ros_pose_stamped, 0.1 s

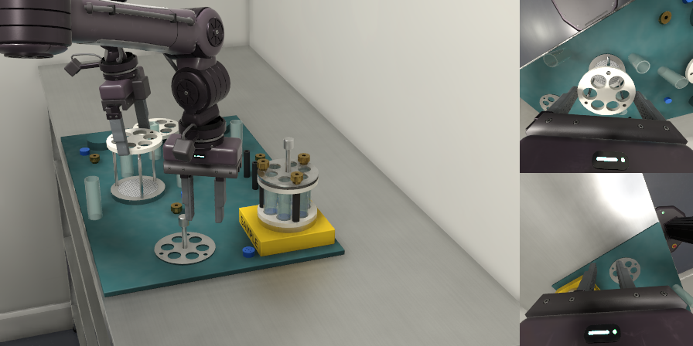R 450 -337 131, -1 0 -100, -89 46 0, 36. L 404 -6 128, 11 -7 -99, 51 86 0, 103. Base. Camera 173 -1420 748, 29 85 -44, 95 -32 0
right_pose: {position: {x: 0.4505, y: -0.3371, z: 0.1313}, orientation: {x: 0.518, y: -0.855, z: 0.000, w: 0.003}}
right_gripper: {position: 0.0356}
left_pose: {position: {x: 0.4040, y: -0.0058, z: 0.1277}, orientation: {x: 0.266, y: 0.962, z: -0.017, w: 0.063}}
left_gripper: {position: 0.1031}
base: {forward: 0.0000, left: 0.0000, turn_left: 0.000}

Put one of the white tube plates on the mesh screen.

right_pose: {position: {x: 0.4505, y: -0.3369, z: 0.1314}, orientation: {x: 0.518, y: -0.855, z: 0.000, w: 0.004}}
left_pose: {position: {x: 0.4042, y: -0.0047, z: 0.1234}, orientation: {x: 0.266, y: 0.962, z: -0.018, w: 0.063}}
left_gripper: {position: 0.0941}
base: {forward: 0.0000, left: 0.0001, turn_left: 0.000}
